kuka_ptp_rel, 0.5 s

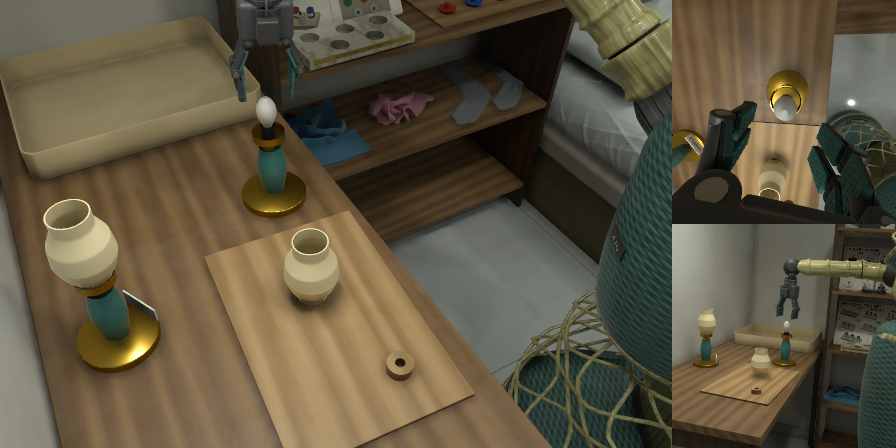R joints 133 31 60 88 -55 -86 121, 783 -134 1059, 4 2 -100, -97 -26 -4, 73. Torso joints 438. Base. Camera 611 720 1597, 5 -71 -70, -100 -7 0

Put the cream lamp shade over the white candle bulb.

PTP_REL {A1 -1.00, A2 0.28, A3 7.80, A4 9.55, A5 -5.72, A6 5.31, A7 -22.88}
GRIP(79.7)
